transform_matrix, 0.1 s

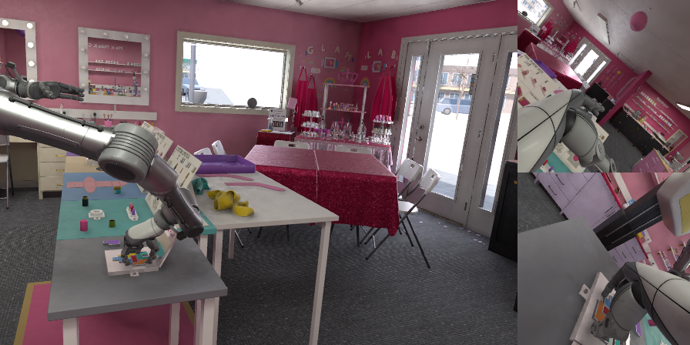R 518 -255 829, 12 34 -93, -91 42 4, 31, tips 13 16 134, 17 80 136, 7 46 78, -11 43 70. L 519 281 1290, 29 -94 -17, -96 -28 -9, 104, tips 9 10 133, 25 -112 135, 7 -113 135, -11 -113 131. Base. Camera -65 -1308 1371, 70 69 -21, 71 -70 7
right matrix: -0.407 -0.906 0.120 0.518 -0.839 0.422 0.342 -0.255 -0.360 0.039 -0.932 0.829; gripper: 0.031; thumb: 0.013 0.016 0.134; index: 0.017 0.080 0.136; middle: 0.007 0.046 0.078; ring: -0.011 0.043 0.070
left matrix: -0.033 -0.957 0.289 0.519 -0.191 -0.278 -0.941 0.281 0.981 -0.087 -0.174 1.290; gripper: 0.104; thumb: 0.009 0.010 0.133; index: 0.025 -0.112 0.135; middle: 0.007 -0.113 0.135; ring: -0.011 -0.113 0.131
base: 0.000 0.000 0.000

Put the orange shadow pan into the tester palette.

right matrix: -0.407 -0.906 0.119 0.518 -0.839 0.422 0.342 -0.255 -0.361 0.039 -0.932 0.829; gripper: 0.030; thumb: 0.013 0.017 0.134; middle: 0.007 0.047 0.080; ring: -0.011 0.043 0.071
left matrix: -0.034 -0.957 0.289 0.519 -0.191 -0.278 -0.941 0.280 0.981 -0.088 -0.174 1.290
